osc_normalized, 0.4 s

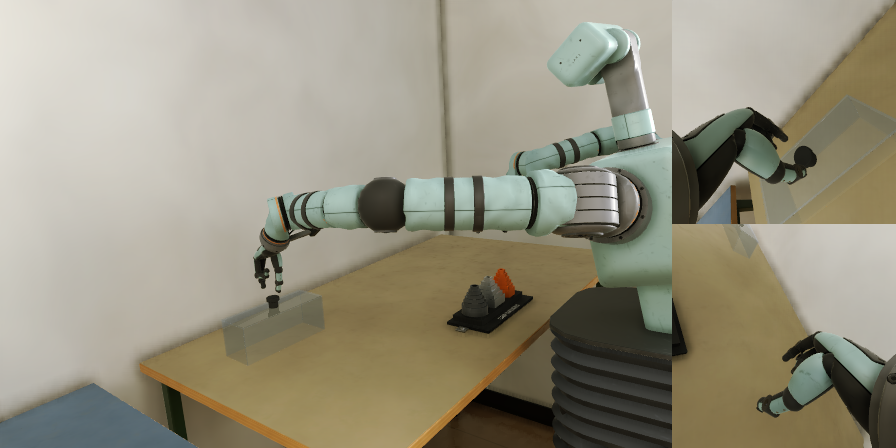R 499 -290 148, 0 0 -100, 89 46 0, 41, tips 13 3 104, 13 75 105, 5 37 62. L 730 346 139, -1 0 -100, -100 6 1, 26, tips 13 -13 105, 13 -66 106, 5 -36 62. Base. Camera -160 1089 507, 66 -73 -20, -75 -66 -8

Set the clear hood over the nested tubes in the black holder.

[0.000, 0.000, 0.000, 0.000, 0.000, 0.000, 0.00, 0.000, 0.000, 0.000, 0.000, 0.000, 0.000, 0.000, 0.000, 0.000, -0.001, 0.000, -0.027, 0.003, -0.011, 0.000, 0.37, 0.000, 0.000, 0.000, 0.000, 0.000, 0.000, 0.000, 0.000, 0.000, 0.000, 0.000, 0.000]
